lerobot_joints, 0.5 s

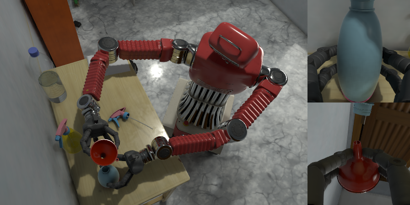R joints 131 67 -99 85 28 26 -31, 787 -332 959, 72 65 25, -62 76 -21, 11, tips 18 -15 146, 18 12 147, -18 43 147, -18 -44 146. L joints 111 -18 -75 42 -142 24 -53, 823 -315 798, 70 -68 -21, -70 -72 1, 57, tips 17 37 146, 18 -36 146, -18 -40 146, -18 41 146. Torso joints 76. Camera 982 -126 1750, -49 -12 -87, -34 94 6
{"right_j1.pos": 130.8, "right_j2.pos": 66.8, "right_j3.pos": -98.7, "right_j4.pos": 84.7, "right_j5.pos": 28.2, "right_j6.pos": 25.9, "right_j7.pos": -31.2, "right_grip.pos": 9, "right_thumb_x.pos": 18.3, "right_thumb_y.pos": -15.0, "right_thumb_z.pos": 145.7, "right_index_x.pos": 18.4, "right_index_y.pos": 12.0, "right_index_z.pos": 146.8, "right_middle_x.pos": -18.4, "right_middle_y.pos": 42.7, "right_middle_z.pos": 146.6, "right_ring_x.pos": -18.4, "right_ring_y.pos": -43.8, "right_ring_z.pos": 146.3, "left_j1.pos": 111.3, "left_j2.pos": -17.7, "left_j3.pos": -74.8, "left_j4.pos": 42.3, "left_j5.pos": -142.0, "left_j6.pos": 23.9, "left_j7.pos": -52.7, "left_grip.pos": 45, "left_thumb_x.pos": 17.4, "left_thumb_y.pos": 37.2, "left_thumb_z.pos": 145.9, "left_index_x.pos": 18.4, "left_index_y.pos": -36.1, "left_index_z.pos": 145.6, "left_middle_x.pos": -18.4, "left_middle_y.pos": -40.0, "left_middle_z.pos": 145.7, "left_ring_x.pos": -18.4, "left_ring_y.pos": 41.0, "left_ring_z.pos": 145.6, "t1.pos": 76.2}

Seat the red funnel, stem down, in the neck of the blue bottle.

{"right_j1.pos": 128.1, "right_j2.pos": 62.6, "right_j3.pos": -98.7, "right_j4.pos": 81.3, "right_j5.pos": 39.3, "right_j6.pos": 25.0, "right_j7.pos": -31.0, "right_grip.pos": 0, "right_thumb_x.pos": 18.3, "right_thumb_y.pos": -5.7, "right_thumb_z.pos": 142.0, "right_index_x.pos": 18.4, "right_index_y.pos": -5.1, "right_index_z.pos": 139.6, "right_middle_x.pos": -18.4, "right_middle_y.pos": 27.7, "right_middle_z.pos": 144.8, "right_ring_x.pos": -18.4, "right_ring_y.pos": -26.9, "right_ring_z.pos": 145.0, "left_j1.pos": 111.3, "left_j2.pos": -17.7, "left_j3.pos": -74.7, "left_j4.pos": 42.2, "left_j5.pos": -142.7, "left_j6.pos": 23.7, "left_j7.pos": -52.5, "left_grip.pos": 34, "left_thumb_x.pos": 16.9, "left_thumb_y.pos": 3.0, "left_thumb_z.pos": 134.9, "left_index_x.pos": 23.4, "left_index_y.pos": 13.9, "left_index_z.pos": 124.6, "left_middle_x.pos": -13.4, "left_middle_y.pos": 12.1, "left_middle_z.pos": 123.7, "left_ring_x.pos": -13.4, "left_ring_y.pos": -9.9, "left_ring_z.pos": 124.7, "t1.pos": 74.3}
